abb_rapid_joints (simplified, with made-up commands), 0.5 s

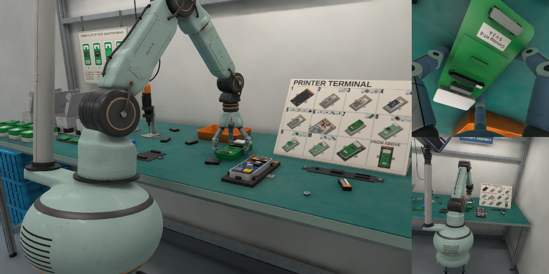R joints 11 24 108 4 37 -104, 437 -91 817, 0 1 -100, 0 100 1, 103, tips 0 -59 147, 51 30 147, -51 30 147. Torso joints 191. Base. Camera -577 -651 1172, 81 54 -25, 55 -84 -4
MoveAbsJ [11.4,24.3,108.4,4.2,36.8,-104.4], v10, fine, tool0;
g_MoveTo 102.7;
Set_thumb [0.0,-59.5,146.8];
Set_index [51.1,30.0,146.6];
Set_middle [-51.4,29.5,146.7];
Set_torso [190.7];
Set_base [0.0,0.0,0.0];

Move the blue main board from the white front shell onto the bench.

MoveAbsJ [11.5,19.6,107.3,3.8,42.6,-104.0], v100, fine, tool0;
g_MoveTo 102.2;
Set_thumb [0.0,-59.5,147.1];
Set_index [50.9,30.2,146.7];
Set_middle [-51.0,29.4,146.7];
Set_base [-0.1,0.0,0.0];
